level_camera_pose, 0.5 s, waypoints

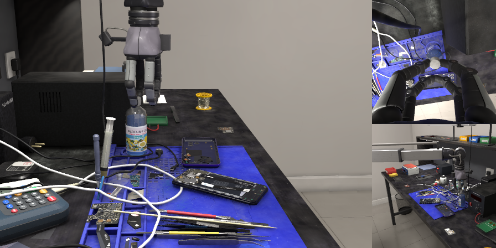R -83 187 834, -1 100 0, 13 0 99, 13, tips 19 -12 145, 18 17 145, -18 6 143, -18 -3 143. Camera 1087, 0 27 96, 100 -1 0
R479547458499600500513500599013t500500500i500500500m500500500r500500500

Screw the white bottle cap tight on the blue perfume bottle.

R479547457499600501533500594000t500529483i500457472m500466475r500534474
